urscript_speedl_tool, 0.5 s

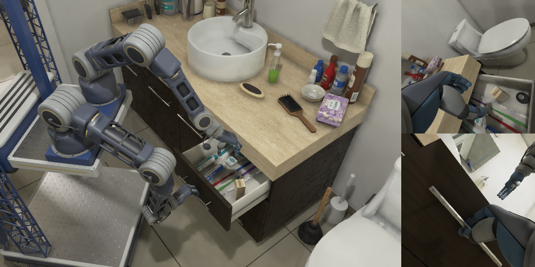R -31 1261 906, 61 64 46, 52 -77 38, 0, tips 13 35 103, 17 41 105, 5 36 102, -11 39 102. L 106 1024 915, 0 100 0, -99 0 -11, 51, tips 12 -7 105, 18 -71 106, 3 -71 105, -10 -72 102. Camera 1325, 0 71 71, 100 0 0

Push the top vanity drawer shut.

speedl(in_tool([0.000, 0.128, 0.155, 0.00, 0.00, 0.00]), a=5) # right
rq_move(255) # right
set_thumb([0.000, 0.000, 0.000]) # right
set_index([0.000, 0.000, 0.000]) # right
set_middle([0.000, 0.000, 0.000]) # right
set_ring([0.000, 0.000, 0.000]) # right
speedl(in_tool([-0.095, 0.069, -0.128, 0.00, 0.00, 0.00]), a=5) # left
rq_move(93) # left
set_thumb([0.000, 0.000, 0.000]) # left
set_index([0.000, 0.000, 0.000]) # left
set_middle([0.000, 0.000, 0.000]) # left
set_ring([0.000, 0.000, 0.000]) # left
